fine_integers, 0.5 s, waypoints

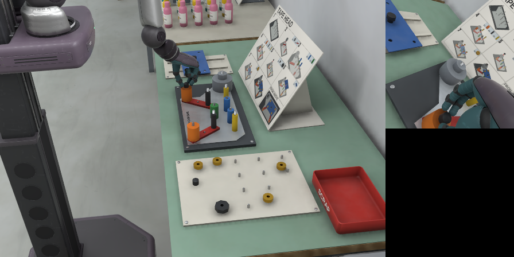R 423 187 86, 0 -1 -100, 90 43 0, 18, tips 15 32 124, 24 65 125, 6 65 125, -9 40 59, -21 40 54. Base. Camera 330 -1174 845, 7 82 -57, 99 -11 -3
42328,18692,8644,16717,26561,-72,1810,1507,3155,12425,2380,6473,12491,631,6457,12508,-930,4019,5861,-2149,4008,5351,0,0,0

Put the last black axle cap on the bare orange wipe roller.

41696,12725,11644,19436,24614,-50,4343,1509,1704,12427,2399,7642,12493,631,7650,12506,-1026,3962,6349,-2163,3985,5830,-15,-1,0
